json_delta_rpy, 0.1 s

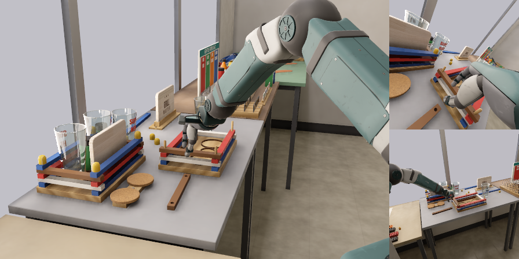R 73 -745 899, 15 -25 -96, -22 -95 21, 18, tips 15 24 124, 15 70 126, 6 44 74. Base. Camera 502 214 1312, -41 -86 -32, -90 43 1

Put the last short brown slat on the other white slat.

{"arm": {"position": {"x": 3.1, "y": 3.6, "z": 0.1}, "rotation": {"roll": -0.3, "pitch": 2.7, "yaw": 2.4}, "grip": 0.20}}
